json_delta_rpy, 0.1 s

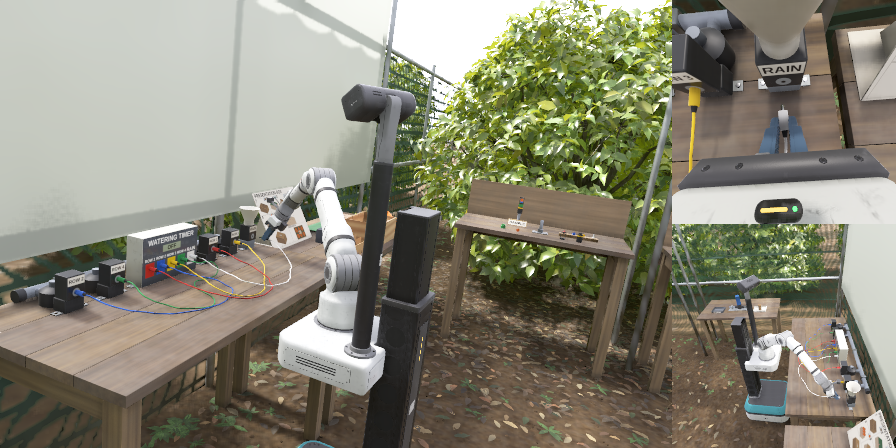R 666 -461 69, 53 3 -85, 7 -100 0, 13. Base. Camera -535 1355 620, 42 -88 -21, -89 -45 11

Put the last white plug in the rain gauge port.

{"arm": {"position": {"x": 7.6, "y": -1.7, "z": 0.0}, "rotation": {"roll": -0.1, "pitch": 0.7, "yaw": 0.0}, "grip": 0.00}}
